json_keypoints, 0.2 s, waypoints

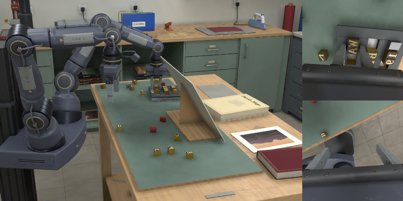R 380 -246 1094, 0 0 -100, -1 -100 0, 110. L 494 397 909, 0 0 -100, 98 19 0, 31. Base. Camera 636 -1589 1587, -8 93 -36, 100 9 0
{"right": {"points": [380.9, -245.8, 1214.5, 381.0, -180.9, 1094.4, 379.9, -310.9, 1094.5]}, "left": {"points": [493.8, 396.2, 1028.7, 518.6, 401.5, 908.7, 468.4, 391.6, 908.8]}, "base": [0.0, 0.0, 0.000]}

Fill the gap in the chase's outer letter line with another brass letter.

{"right": {"points": [380.9, -246.0, 1214.5, 381.0, -181.0, 1094.5, 379.9, -311.0, 1094.5]}, "left": {"points": [494.0, 395.7, 1028.8, 522.2, 401.6, 908.8, 465.2, 390.4, 908.9]}, "base": [0.0, 0.1, 0.000]}
